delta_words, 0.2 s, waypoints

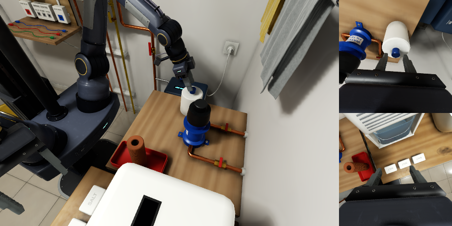R -250 357 116, 32 92 -23, -58 0 -82, 79. L 96 462 568, 42 91 -9, 20 0 98, 43. Camera 615, 1 75 66, 100 -2 0

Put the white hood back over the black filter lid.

R right 0 L right 9 down 18 near 2 tipaway 0 close 4
